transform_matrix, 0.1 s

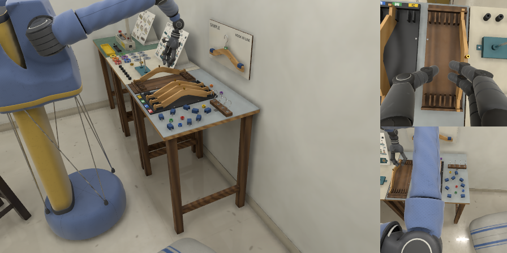R 753 137 956, -36 -2 -93, -3 100 -1, 21, tips 0 -23 177, 15 22 178, -15 21 178. Base. Camera 152 -1671 1651, 32 78 -54, 91 -40 -4
matrix: -0.934 -0.034 -0.356 0.753 -0.030 0.999 -0.017 0.137 0.356 -0.005 -0.934 0.956; gripper: 0.021; thumb: 0.000 -0.023 0.177; index: 0.015 0.022 0.178; middle: -0.015 0.021 0.178
base: 0.000 0.000 0.000

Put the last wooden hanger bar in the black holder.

matrix: -0.938 -0.025 -0.344 0.752 -0.023 1.000 -0.011 0.182 0.345 -0.002 -0.939 0.952; index: 0.015 0.021 0.178
